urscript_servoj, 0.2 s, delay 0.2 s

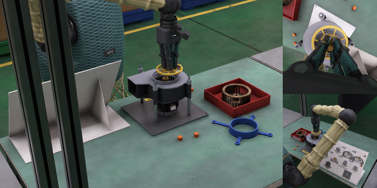R joints 140 27 54 108 -50 -72 60, 651 -49 232, 1 -1 -100, 0 -100 1, 13. Torso joints 508. Base. Camera 1816 -1129 987, -68 55 -49, 65 76 -4
servoj([2.4474, 0.4768, 0.9348, 1.8886, -0.8736, -1.2644, 1.0455])
rq_move(225)
set_torso([0.508])
set_base([0.000, 0.000, 0.0000])

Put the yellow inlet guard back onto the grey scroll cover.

servoj([2.4655, 0.4833, 0.9312, 1.9546, -0.8660, -1.2360, 1.0924])
rq_move(238)
set_base([0.000, 0.000, -0.0001])
